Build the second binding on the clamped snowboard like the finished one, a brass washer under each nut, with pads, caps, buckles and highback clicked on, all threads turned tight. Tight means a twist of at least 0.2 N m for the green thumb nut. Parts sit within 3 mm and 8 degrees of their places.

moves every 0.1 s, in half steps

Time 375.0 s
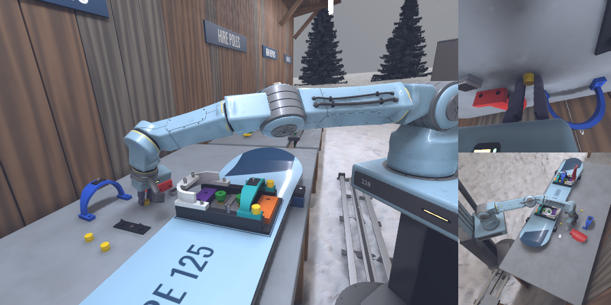C517 R432581398472594520441500420015e527519384

R502470499
R506440499
R516424496500498500500
R527422494499496498500
R543426491501494497500
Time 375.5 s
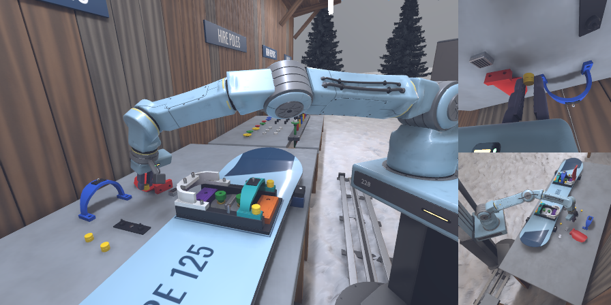C517 R435567397472594519442499419015e530505378

R557434491502494499500e543408441
R570444486502492499500e554406437
R581454484501490497500e557408447
R591460483499488498500
R598464481500488500500
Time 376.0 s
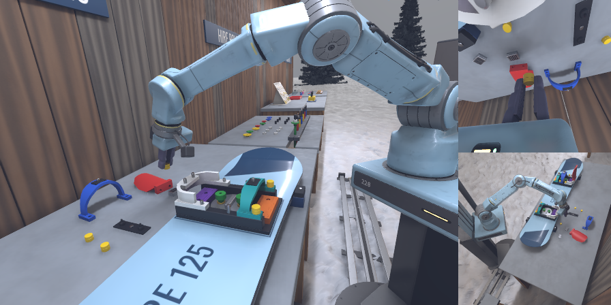C517 R454552394471594517449500414015e544479364

R599466480502488499500
R599466480501488497500
R599472480501488497500
R601478479502486499500
R586502481502488499500
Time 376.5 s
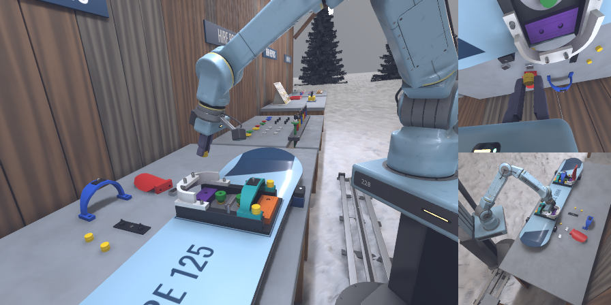C517 R481543389469594514460500409015e565456359

R562532488500492500500
R534554495
R515556498e484516495
R504540500
R502518499
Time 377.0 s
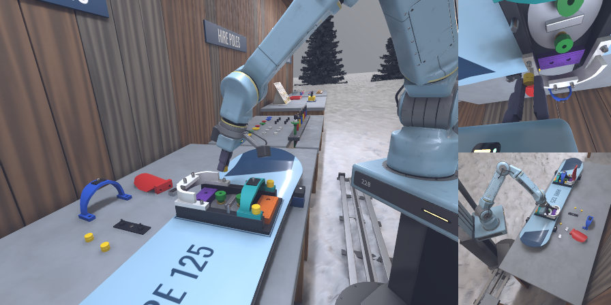C517 R490555387468594513463500407015e567455359

hold
hold
hold
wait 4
R496502498501498502500
R496506498502498503500
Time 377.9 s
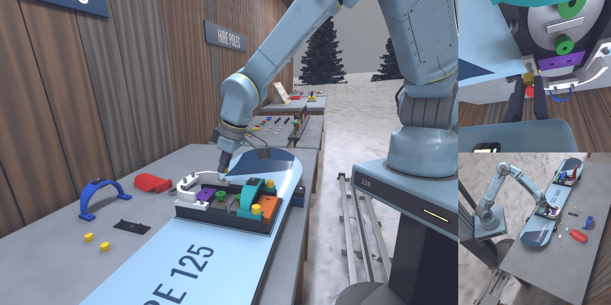C517 R490555387468594513463500407015e567455359

R499516498502500503500
R500524500
R500524500
R500520500
R502512499
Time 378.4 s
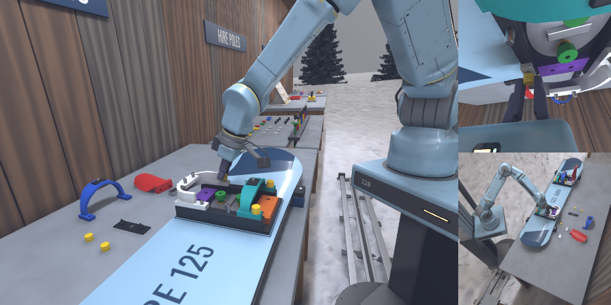C517 R490560387466593514463500407015e564457359

hold
hold
R500508500
R498512501
R496518500
R496522500
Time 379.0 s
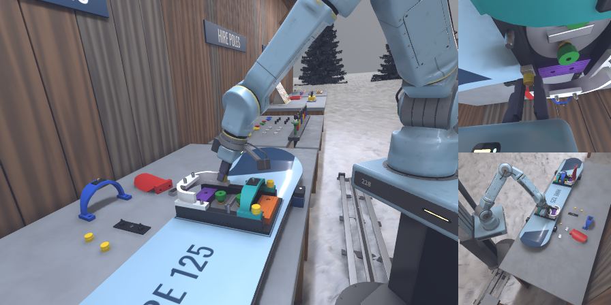C517 R490560387466593514463500407015e564457359

hold
hold
R497512499
R500504500
R500498500
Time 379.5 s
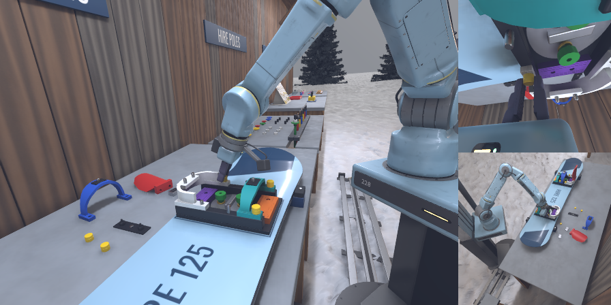C517 R490561387466593514463501407015e564458359

R500492500
hold
hold
R500490500500500500510
R500490500500500500508
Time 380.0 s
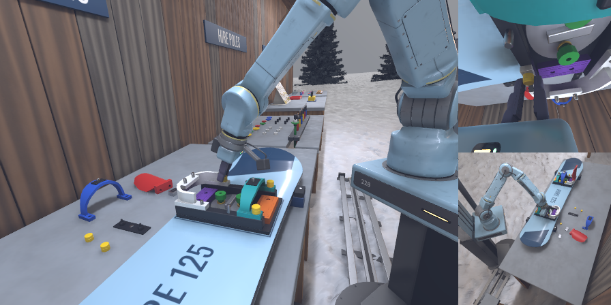C517 R489560387466593513463500407019e564457360

R502492499
hold
R502500499
R502490496
R506482494
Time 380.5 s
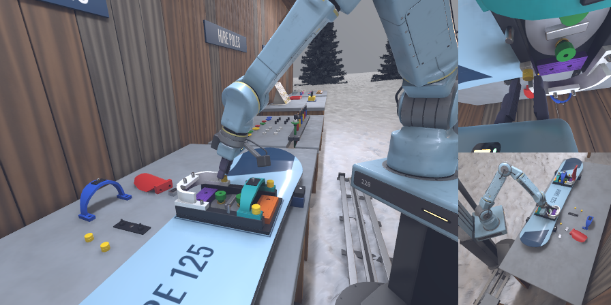C517 R490558386467593513463500407023e565456359

R504486495502498499500
R502496499
hold
hold
R496470498502494499500
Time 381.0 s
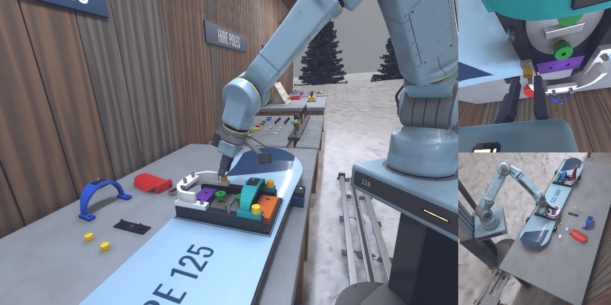C517 R491556386467593514464501407023e566456358

R489442493503484498504
R477440488510466497500
R468462484518450495500
R460480479520440495500
R459490477523436496500
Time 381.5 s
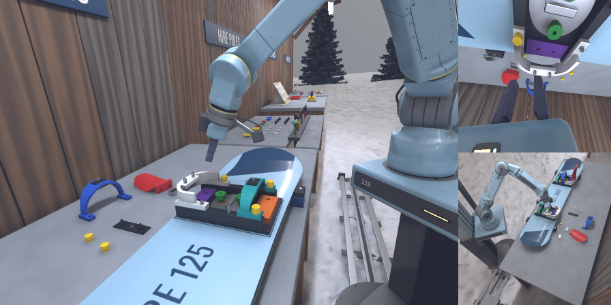C517 R483545381465593513505515401027e568452361

R457500476523436496500e478514510
R458508475523436496500e475516509
R459510477523436496500
R458512478526436497500
R457512476526436497500
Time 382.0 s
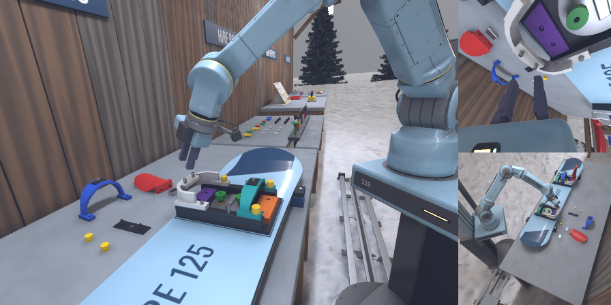C517 R471547375462592512560534428027e562456365

R458512475526436497500
R458512478526436497500
R458510475526436497500
R458510475526436497500
R459512477527438499500
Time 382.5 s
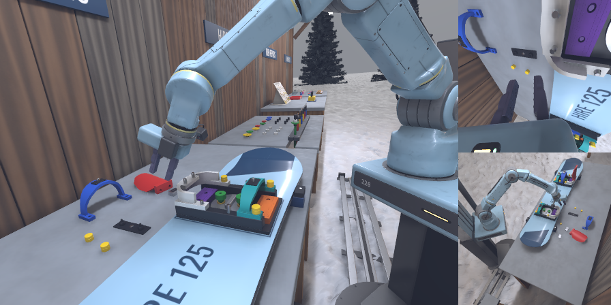C517 R460550369459591510589542485027e553463369

R458512478527438499500
R458512475529438498500
R458512478529438498500e472536504
R459510477530438499500
R459512477530438499500
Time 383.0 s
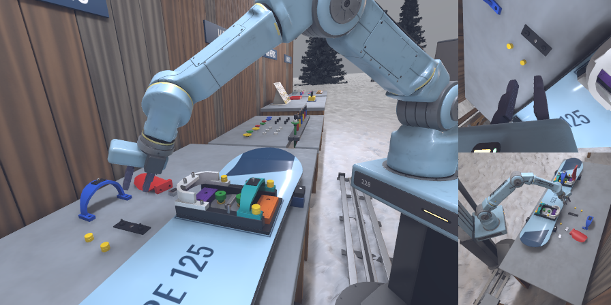C517 R449554362455589509580535549027e546472371

R459512477530440499500
R458514478530438499500
R458518475530438499500
R458528478531440498500
R458536478531442498500
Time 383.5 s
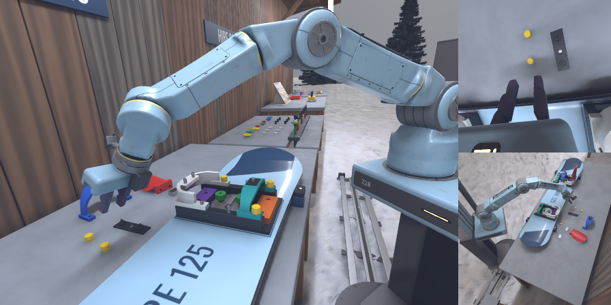C517 R438560356452587508539513591027e537485374

R465546483525452500500
R473556485521460500500
R482560489513474502500
R491556496505488502500
R497534499
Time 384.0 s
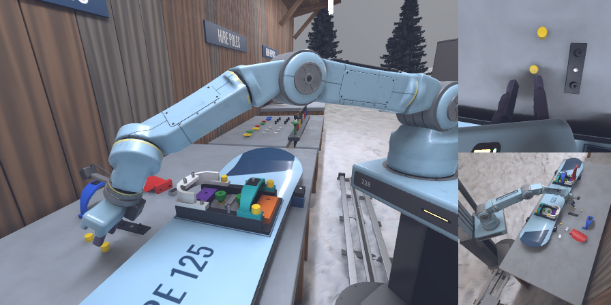C517 R432574354450587507514500599027e532502374

hold
hold
hold
R490514510
R479528519
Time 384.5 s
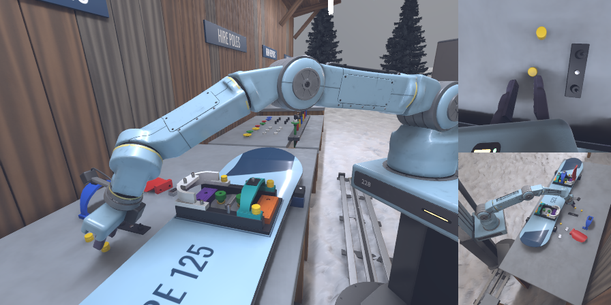C517 R431576355450586507514500599027e531504374

R477534516
R483526503
R492514498
hold
hold
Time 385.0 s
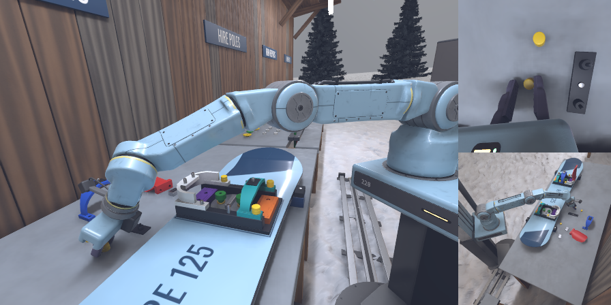C517 R428581356450587507514500599027e529515375

R500498500500498500482
hold
hold
hold
hold
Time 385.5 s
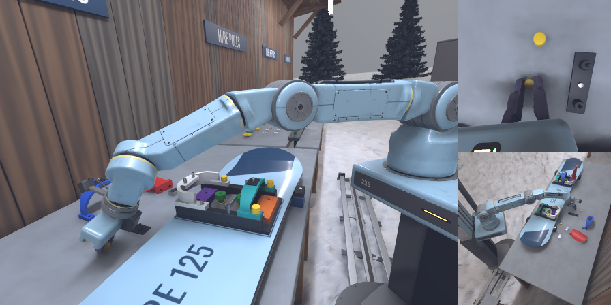C517 R428581356450587506513500599016e529515376

hold
hold
hold
R503474501500502500500
R507446501
R522428502499506498500
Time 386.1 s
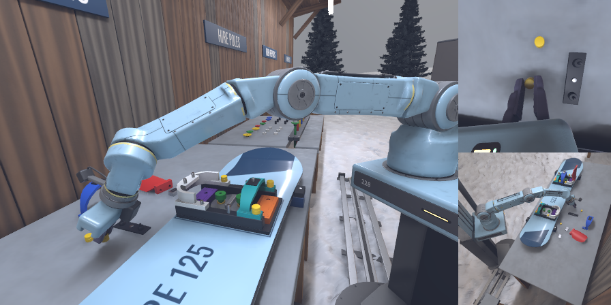C517 R429573356450586507514500599015e530509376

R540430505501512497500
R561436507501516497500
R580446507501520497500
R589454511501524497500
R592458512501526497500e564406466
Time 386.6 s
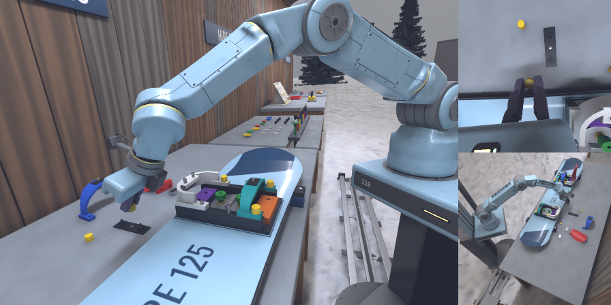C517 R448558359454587516532500595015e541480371

R594460511501526497500e567416464
R592460512499526498500e567426469
R592460512499526498500e569430472
R592462512502526499500e568438473
R586484509502524499500
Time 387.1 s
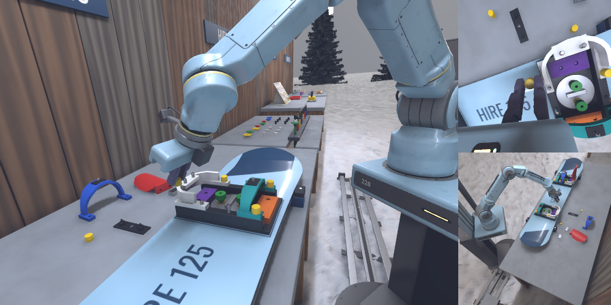C517 R472547362459587526553500585015e560459364

R574510509502522499500
R547532506503514501500
R519542501503506501500
R504532500
R500514500
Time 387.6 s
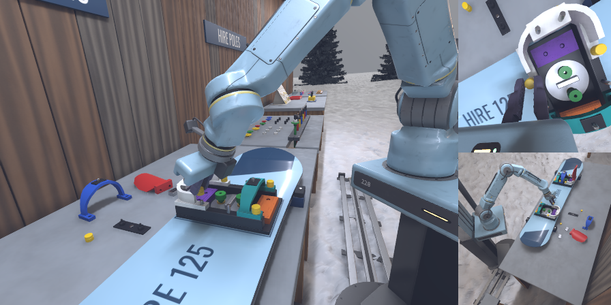C517 R481554363461587531560499580015e564458357

hold
hold
R500506504
R499510507503500501500
R498518505
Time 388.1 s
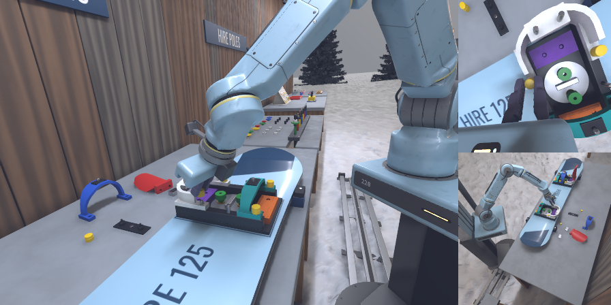C517 R481556364460586532560498580015e564459357

R500522500
R500522500
R500520500
hold
hold
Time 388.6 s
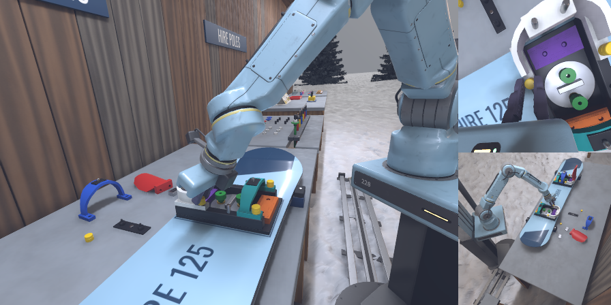C517 R481560364460586532560498580015e563461355

hold
hold
R497508502
R495512503
R493518504
R494522506
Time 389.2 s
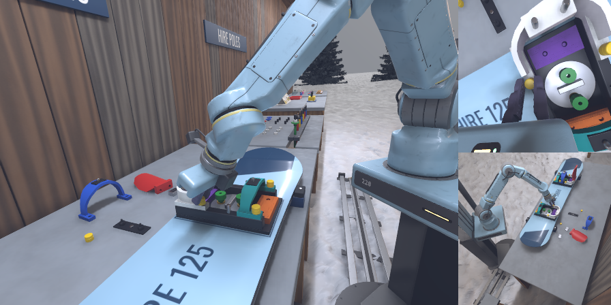C517 R481560364460586531560499580015e562462355

hold
hold
R495514503
R497508502
R497502502
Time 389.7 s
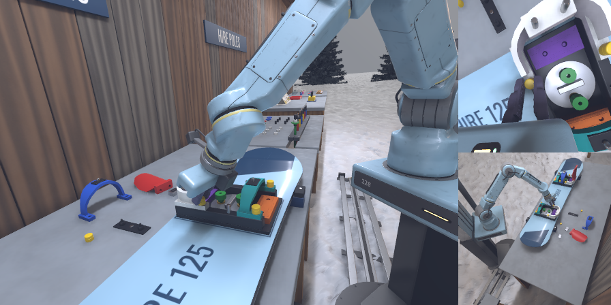C517 R481560364460586531560499580015e562462355

R498496501
hold
hold
R498494501501500502510
R498494501501500502507
hold
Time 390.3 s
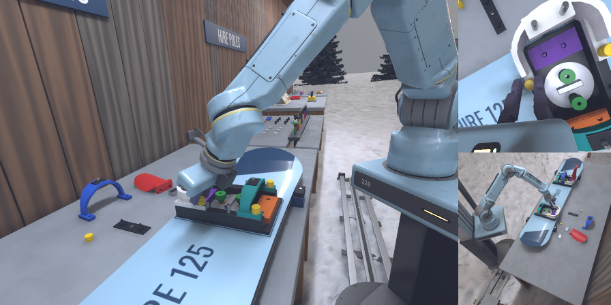C517 R481559364460586532560498580023e563461355

hold
R503496498
R510484494499500498500
R512482493
hold
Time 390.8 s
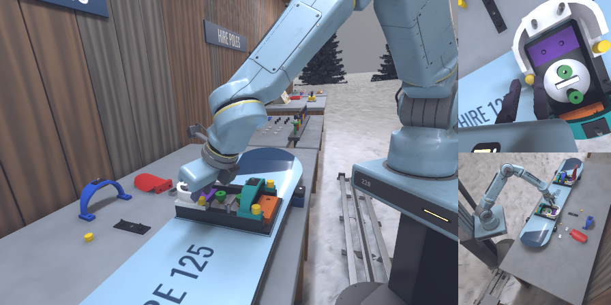C517 R482557363460586532560498580023e564459356

hold
hold
hold
R491472500498498501500
R477450499499494503504
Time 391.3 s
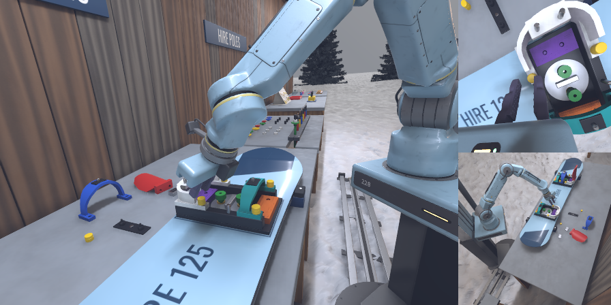C517 R481553363460586531559499581023e565458357

R445460501499486507500
R414490498501478511500
R399512500502474512500
R396520499502472512500
R394524500502472515500
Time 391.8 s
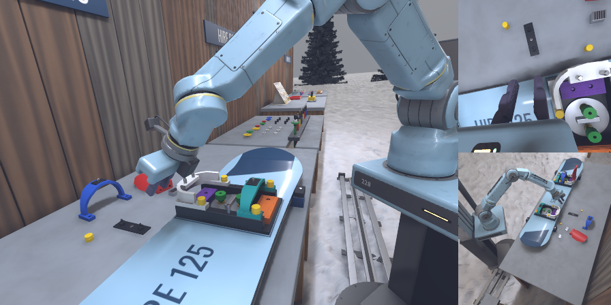C517 R457553363446581522540502592027e554465363

R393526499503474517500
R395526498504474516500
R395526498505474518500
R397530501505476518500
R405538499507476517500
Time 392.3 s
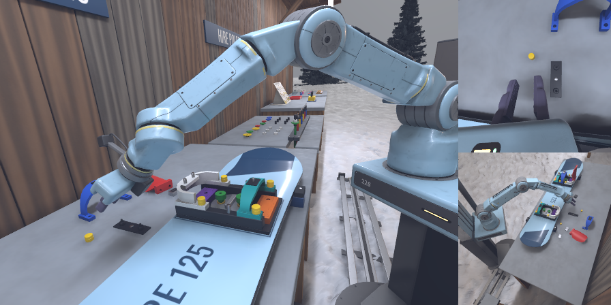C517 R429560362431571511518502598027e538485371

R426550499505482513500
R451558498503488510500
R474560499
R488556500
R495532498499498503500
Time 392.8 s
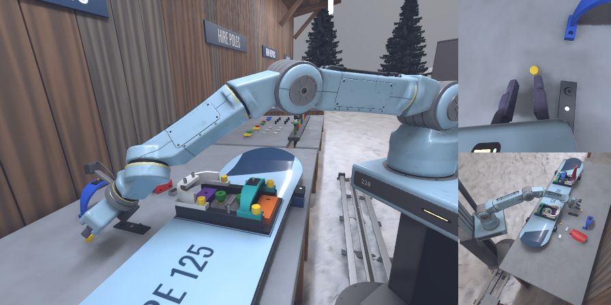C517 R420575362427567507510500599027e531506375

R499512498
hold
hold
R485512511502500499500
R472524520
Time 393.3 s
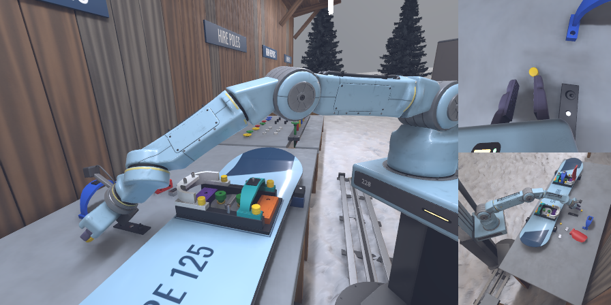C517 R418577363426567507510500600027e530509376

R469528518
R474518503
R486510496501500502500
hold
R500498500
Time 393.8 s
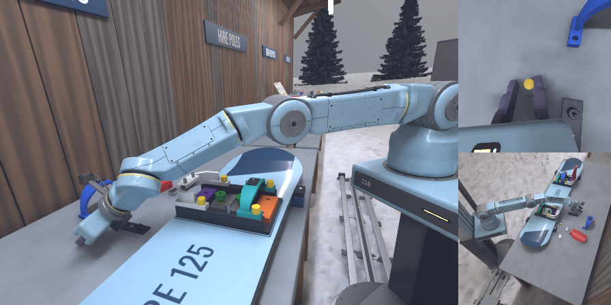C517 R414580365426567508510500600027e528523379

R500500500500500500482
hold
hold
hold
hold
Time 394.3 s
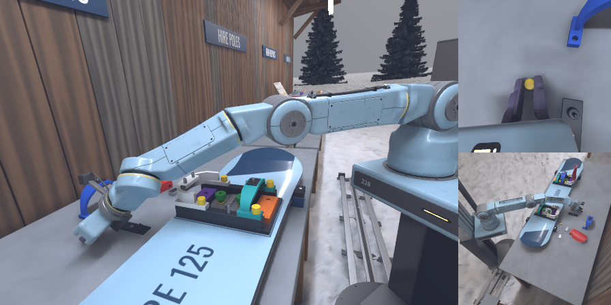C517 R414580365426567508510500600015e528523379

hold
hold
hold
R504470500
R511442496499504498500
R533426488498510497500e520400466
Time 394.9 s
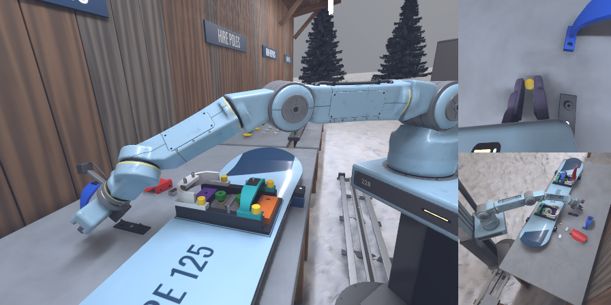C517 R415573364427567509512500599015e528515379

R555440480499520494500e537392447
R579454473498528492500e548398427
R593474470498534492500e556418416
R600482469501538493500e562436412
R603484467501538493500e567450411
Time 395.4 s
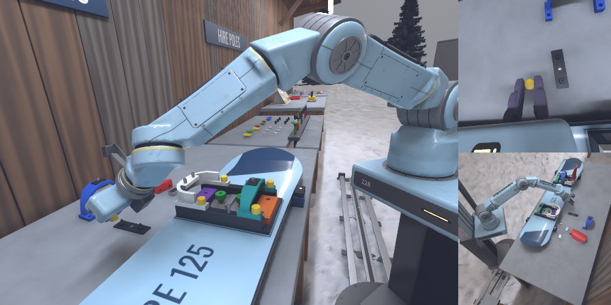C517 R438563357435571527539500592015e541491359

R603486467500538496500e568460418
R600486466502540499500e568470425
R600486466504540500500e568478429
R600486466505538502500e568484434
R600490466506536503500e569492435
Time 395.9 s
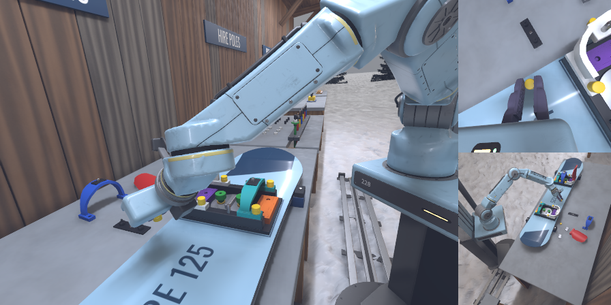C517 R465558348448570549568499573015e559482339

R596496466505534504500
R569522475505526504500
R540546486504516502500
R517552493503508501500
R505542497
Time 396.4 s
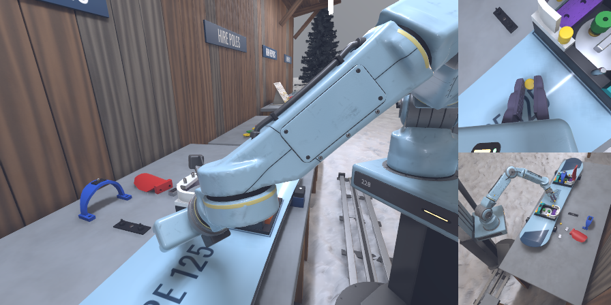C517 R478566343455567559580500560015e569487329

R502534499
R500526500
R500516500
hold
hold
R500510500499500498510
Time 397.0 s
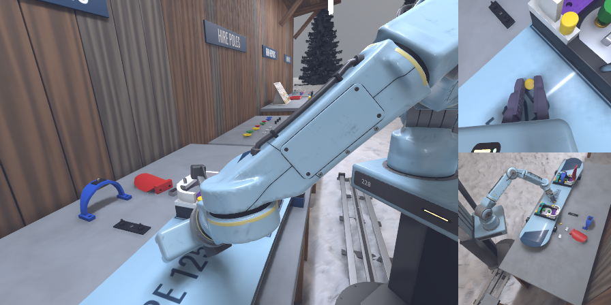C517 R478570343455567559580500560015e568490328

R500510500499500498507
hold
R497502499500498500500
R500498500
R503490498500500500500
